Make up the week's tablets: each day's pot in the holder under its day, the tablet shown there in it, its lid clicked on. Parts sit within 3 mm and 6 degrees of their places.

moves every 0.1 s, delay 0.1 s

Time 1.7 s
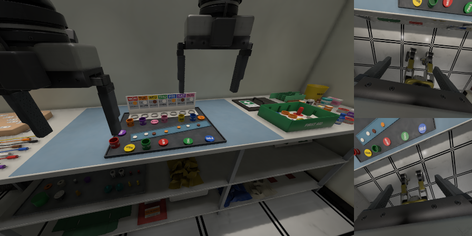C529 R518520318500600500600500504110e574478275 L458531293500600500600500503110e395490261 E497529

hold
R500498500 L500498500
R500492500e500492500 L500492500e500492500
R500484500e500483500 L500484500e500483500
R500477500e500478500 L500477500e500478500
R500473500e499478500 L500473500e501477500
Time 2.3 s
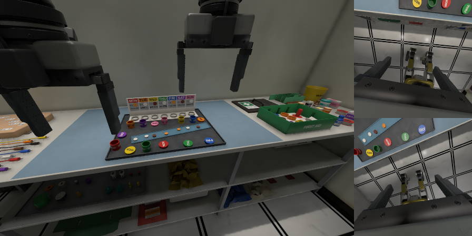C529 R518519318500600500600500504110e574478275 L458530293500600500600500503110e395490261 E497529

R500476500e499478500 L500476500e501478500
R500478500e499479500 L500479500e500479500
R500480500e500480500 L500480500e500480500
R500480500e500480500 L500480500e500480500
R500481500e500480500 L500481500e500480500
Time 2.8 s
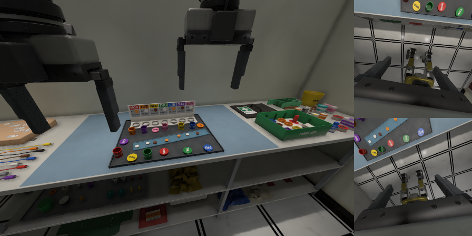C529 R518518318500600500600500504110e574478275 L458529293500600500600500503110e395490261 E497529

R500481500e500480500 L500481500e500480500
R500483500e501480500 L500482500e499481500
R500488500e502482501 L500487500e499483501
R500494500 Le499491500
hold
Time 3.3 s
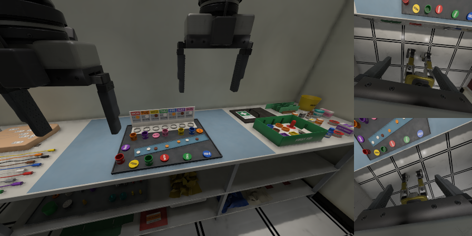C529 R518520318500600500600500504110e574478275 L458531293500600500600500503110e395490261 E497529

hold
hold
hold
R500500500 B501500501
B504500509
B510500522
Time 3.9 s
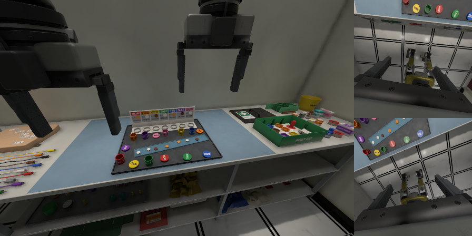C529 R518520318500600500600500504110e574478275 L458531293500600500600500503110e395490261 E497529

R499500501 B518501537
L499500501 B525501551
L498500501 B530501561
R499500501 B533502568
R499500500 B534503572
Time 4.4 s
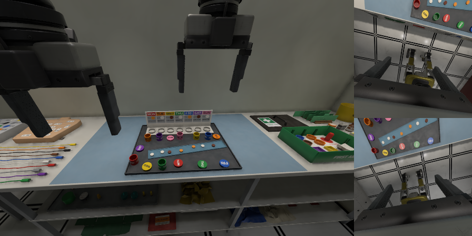C529 R518520318500600500600500504110e574478275 L458531293500600500600500503110e395490261 E497529

B534503573
B533502570
B531502564
B526501555
B520501544
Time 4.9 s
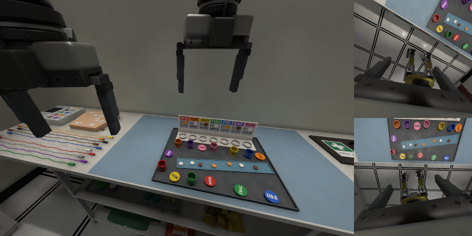C529 R517520318500600500600500504110e573478277 L458531293500600500600500503110e394490260 E497529

B514500530
L501500499 B507500514
R502500499 L502500500
hold
hold
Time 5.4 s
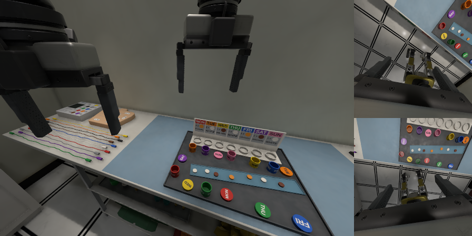C529 R518520317500600500600500504110e574478275 L458531293500600500600500503110e395490261 E497529

hold
hold
E488506
E462518
E429534
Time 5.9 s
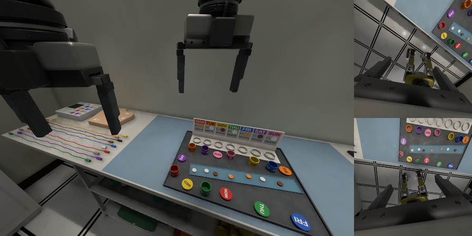C530 R517520318500600500600500504110e574478276 L458531292500600500600500504110e395490260 E497530

E403547
E393552
E404547
E433533
hold
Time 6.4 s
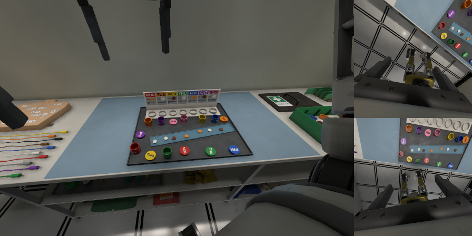C543 R472515317500600500586500552110e542473308 L432526267500600500586500551110e392485209 E468543

hold
hold
hold
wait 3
R500501500
R499505502501500499500
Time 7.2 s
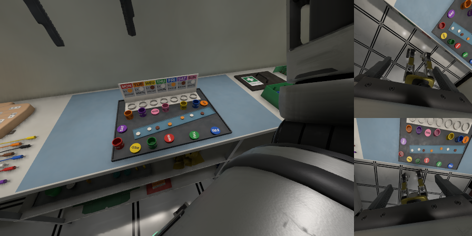C546 R465514315500600500581500558110e536472311 L429525262500600500581500558110e394484200 E463546

R497510506502501498500e494505506
R495517508503502497500e490510510
R493524511504503496500e487513512
R492530513505503495500e485517514
R490534514506503495500e483521517
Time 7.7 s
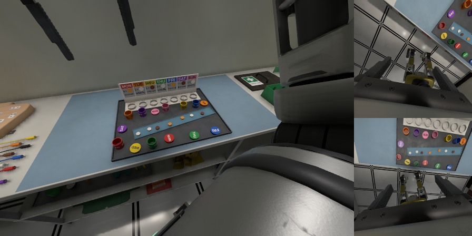C546 R463521319504600504583494556110e532476315 L429525262500600500581500558110e394484200 E463546

R489539514506503496500e481526518
R487544514507503497500e480530519
R486547513508503498500e480534519
R484549510508503499500e480538517
R483550507508503501500e480543516
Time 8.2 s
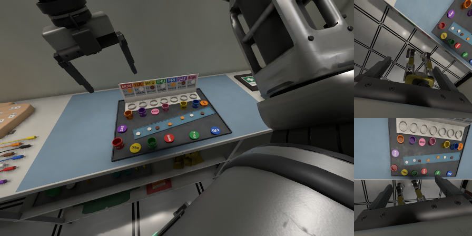C546 R457543326512598516585481550110e522491325 L429525262500600500581500558110e394484200 E463546

R483550504507503502500e482545514
R484550501506503504500e484545511
R483549497506503506500e488549509
R484545494505504507500e490549506
R485542493504505508500e492548503
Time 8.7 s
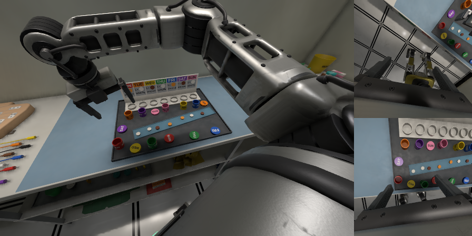C546 R447572327508596528589480541110e511520332 L429525262500600500581500558110e394484200 E463546

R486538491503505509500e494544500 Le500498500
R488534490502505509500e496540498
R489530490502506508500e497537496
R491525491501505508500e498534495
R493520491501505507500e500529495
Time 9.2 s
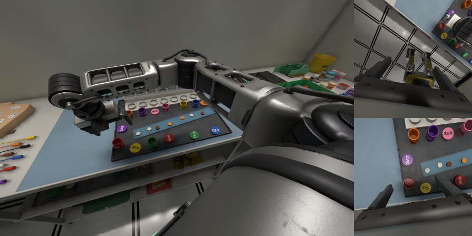C546 R440591322497595532595492531110e509542331 L429525262500600500581500558110e394484200 E463546

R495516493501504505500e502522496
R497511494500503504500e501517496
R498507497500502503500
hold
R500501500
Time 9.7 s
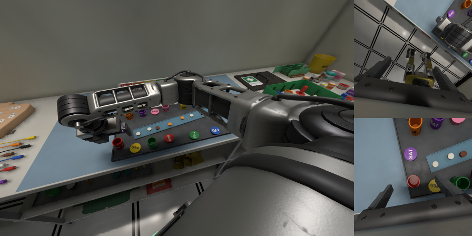C546 R438598320491594533597500525110e509549329 L429525262500600500581500558110e394484200 E463546

hold
hold
R502498503
R505497506500500500460
R510502510500500500460
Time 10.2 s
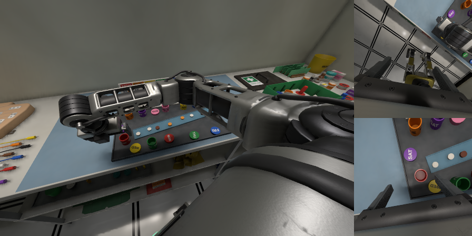C546 R439598320491594533597500525110e510549330 L429525262500600500581500558110e394484200 E463546

R513509514500500500460
R511511512500500500488
R506509506
R502505502
hold
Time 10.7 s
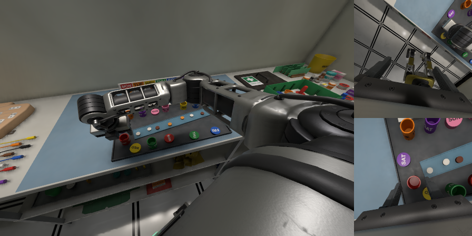C546 R443601325491594533597500525060e516550332 L429525262500600500581500558110e394484200 E463546

hold
hold
R500500500
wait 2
R500506500
R500513500
R500516500
R500514500
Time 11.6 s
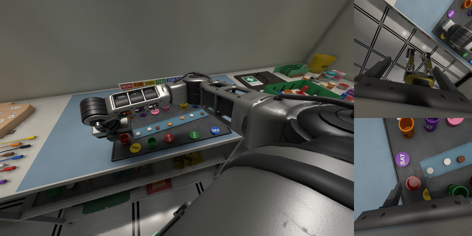C546 R443605325491594533597500525060e516552331 L429525262500600500581500558110e394484200 E463546

R500511500
R500507500
hold
hold
R500500500500500500474
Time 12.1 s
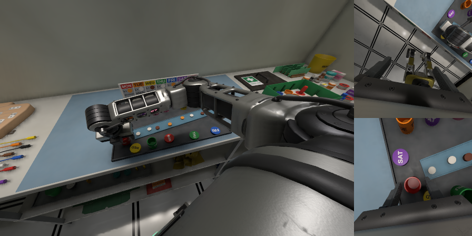C546 R443609325491594533597500525060e516554331 L429525262500600500581500558110e394484200 E463546

hold
hold
hold
R500499501
R499493504
R498486511
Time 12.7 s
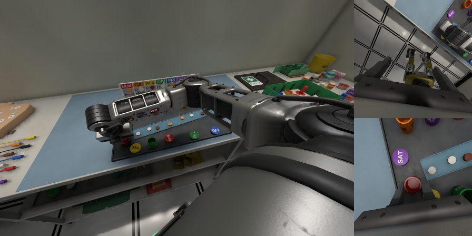C546 R443609325491594533597500525038e516554331 L429525262500600500581500558110e394484200 E463546

R497481525
R495480538
R494482547
R493486551
R493489553500500500500
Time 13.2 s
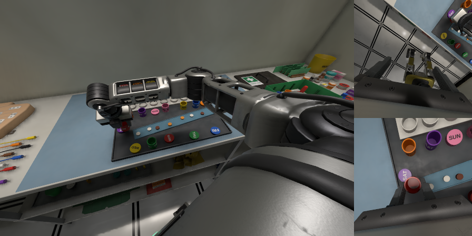C546 R441599344492594533597500525038e518546334 L429525262500600500581500558110e394484200 E463546

R493491553
R493495553
R493499552
R493504546
R494508538
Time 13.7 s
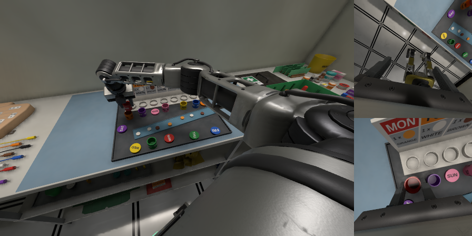C546 R438597372492594532597500525038e510542331 L429525262500600500581500558110e394484200 E463546

R496510524
R498510511
R499507503
hold
hold
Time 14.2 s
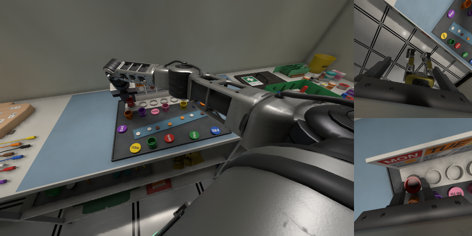C546 R437601381491594533597500525038e505543328 L429525262500600500581500558110e394484200 E463546

hold
hold
R500507501
R500514501
R499514501
R499509501500500500512
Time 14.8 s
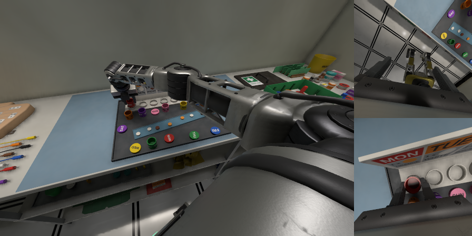C546 R437604381491594533597500525039e504545327 L429525262500600500581500558110e394484200 E463546

hold
hold
hold
R500499500
R500492500
R500486497500500500503
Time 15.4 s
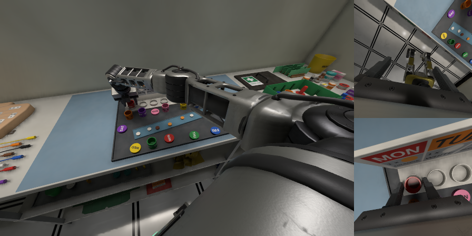C546 R437606381492594533597500525050e503545327 L429525262500600500581500558110e394484200 E463546

R501483485
R502485471500500500507e521502512
R503493464e521505510
R503501464
R503506473
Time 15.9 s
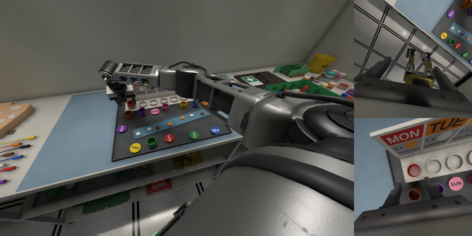C546 R437599371491594533597500525060e511544331 L429525262500600500581500558110e394484200 E463546

R501508485
R501506494
hold
R500500500
hold
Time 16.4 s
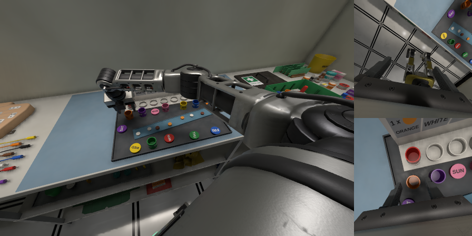C546 R438602363491594533597500525060e513546332 L429525262500600500581500558110e394484200 E463546

R499501500
R499506501
R499512502
R500515502
R500514501
R500511500
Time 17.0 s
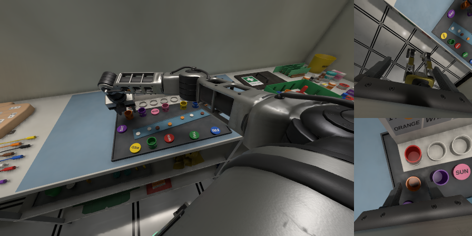C546 R437606364492594533597500525060e513549331 L429525262500600500581500558110e394484200 E463546

R500507500
hold
hold
R500500500500500500474
hold
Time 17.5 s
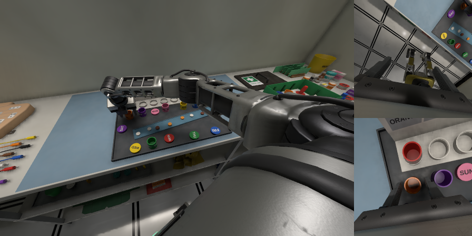C546 R438609364491594533597500525060e512549331 L429525262500600500581500558110e394484200 E463546

hold
hold
R500498500
R500491500
R501482502
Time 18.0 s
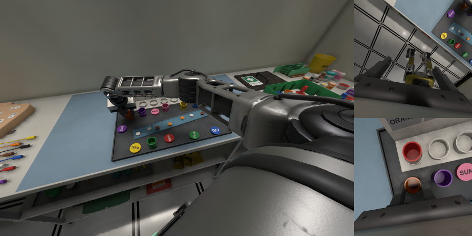C546 R438608364492594533597500525038e513549331 L429525262500600500581500558110e394484200 E463546

R506472510
R513467520
R521473532
R526485539
R525501539
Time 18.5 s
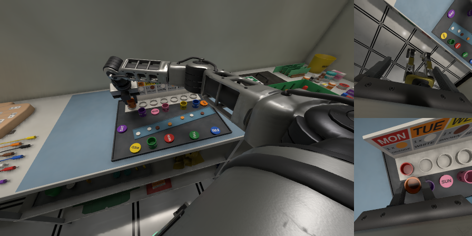C546 R444595374491594533597500525038e517543334 L429525262500600500581500558110e394484200 E463546

R520512532
R511516519
R505513508
R501508501
hold
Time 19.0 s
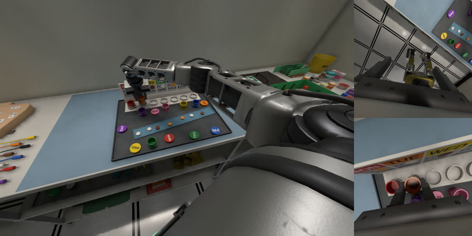C546 R452600385491594533597500525038e521544335 L429525262500600500581500558110e394484200 E463546

R500500500
hold
R500501500
R500507500
R500514500
R500514500
R500510500500500500513
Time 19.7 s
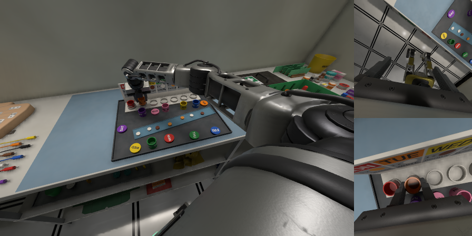C546 R452604385492594533597500525038e521546335 L429525262500600500581500558110e394484200 E463546

hold
hold
hold
R500499500
R500494498
R501488494500500500505
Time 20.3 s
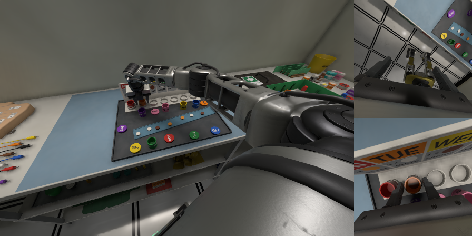C546 R452606385492594533597500525051e521546335 L429525262500600500581500558110e394484200 E463546

R503485482
R505486471500501500504
R506492467e517502504
R505499469500500500500
R503505478
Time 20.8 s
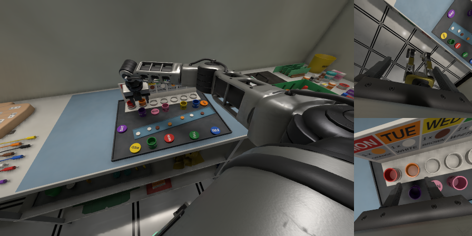C546 R454600373492594533597500524060e529546337 L429525262500600500581500558110e394484200 E463546

R502506489
R501505496
R500502499
hold
hold
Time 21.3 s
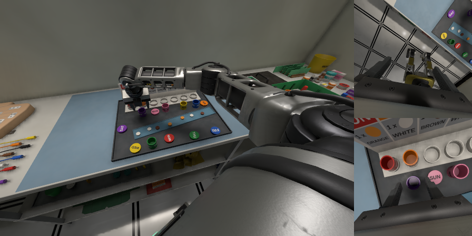C546 R454601368492594533597500525060e530546337 L429525262500600500581500558110e394484200 E463546

R500506500
R499512500
R500516500
R500514500
R500511500
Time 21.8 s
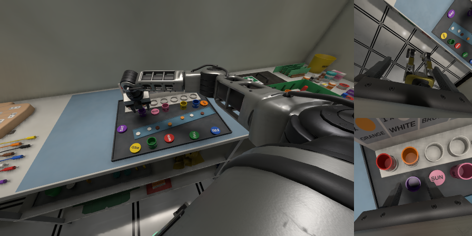C546 R454607368492594533597500525060e529549336 L429525262500600500581500558110e394484200 E463546

R500507500
R500504500
R500501500
hold
R500499500500500500475
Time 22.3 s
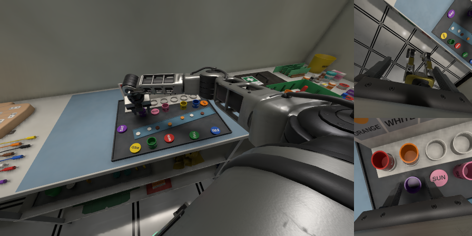C546 R454609368492594533597500525060e529550336 L429525262500600500581500558110e394484200 E463546

hold
hold
hold
R500499501
R502493502500500500497
R506486504
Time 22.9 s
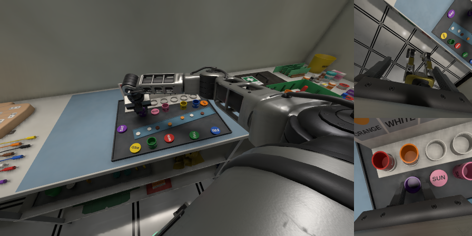C546 R454608369492594533597500525038e529549336 L429525262500600500581500558110e394484200 E463546

R519480510
R531478517
R540481523
R543487525
R545493526
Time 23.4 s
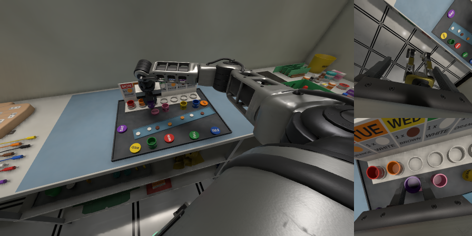C546 R471598378491594533597500525038e545544339 L429525262500600500581500558110e394484200 E463546

R546496526
R546498526
R546500527
R546502527
R545503526
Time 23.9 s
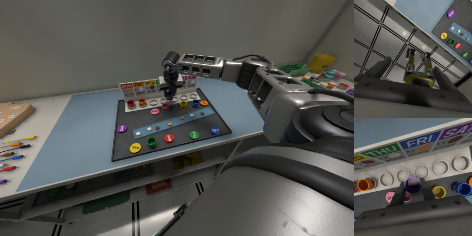C546 R494597390491594533597500525038e559542337 L429525262500600500581500558110e394484200 E463546

R540504523
R532506519
R522506513
R513505508
R505503503
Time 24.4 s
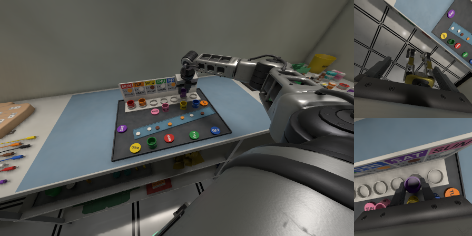C546 R511600400491594533597500525038e569542334 L429525262500600500581500558110e394484200 E463546

hold
hold
hold
R500508500
R501515500
R501515500
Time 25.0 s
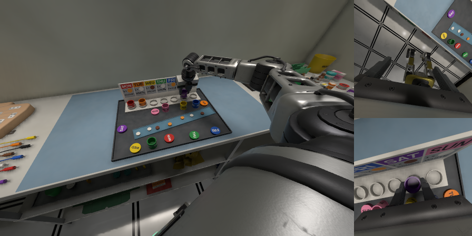C546 R512603401492594533597500525038e569542334 L429525262500600500581500558110e394484200 E463546

R500509500500500500513
R500505500
hold
hold
R500499499
R499493499
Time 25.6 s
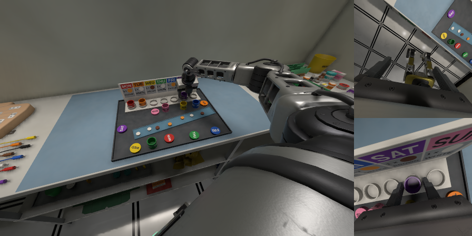C546 R512606401492594533597500525051e569544334 L429525262500600500581500558110e394484200 E463546

R500486499
R499479494
R499477487500500500507
R499484476
R498495466
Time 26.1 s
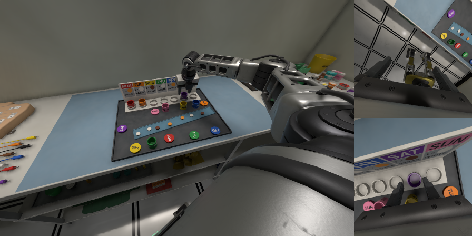C546 R512597396492594533597500525058e573540333 L429525262500600500581500558110e394484200 E463546

R498505466
R498511472
R499513482
R499510490500500500503
R500505496
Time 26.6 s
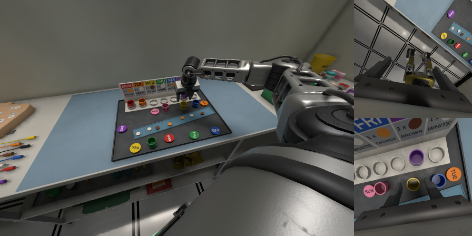C546 R510601382492594533597500525058e578541330 L429525262500600500581500558110e394484200 E463546

hold
hold
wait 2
R499506501
R499512502
R499516501
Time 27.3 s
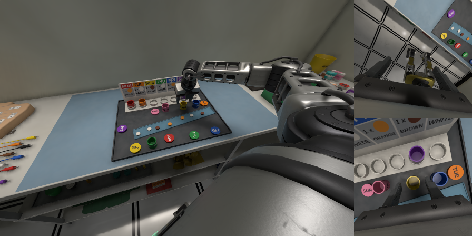C546 R510602382492594533597500525061e578541330 L429525262500600500581500558110e394484200 E463546

R500515500
R500511500
R500507500
hold
hold
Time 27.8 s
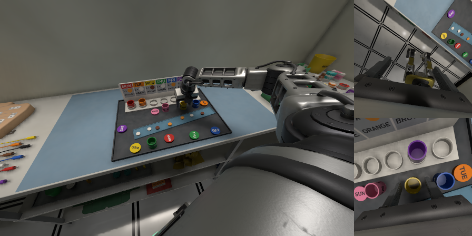C546 R510609382492594533597500525061e577544330 L429525262500600500581500558110e394484200 E463546

R500500500500500500474
hold
hold
hold
R500498500
R498492500500500500496
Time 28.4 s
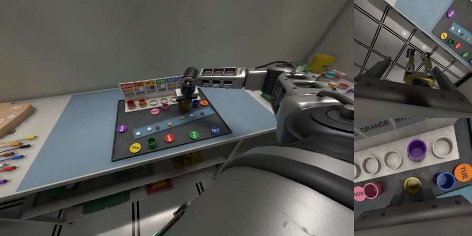C546 R510609382492594533597500525039e577544330 L429525262500600500581500558110e394484200 E463546

R493484501
R480477503
R466475506
R454480507
R448488508
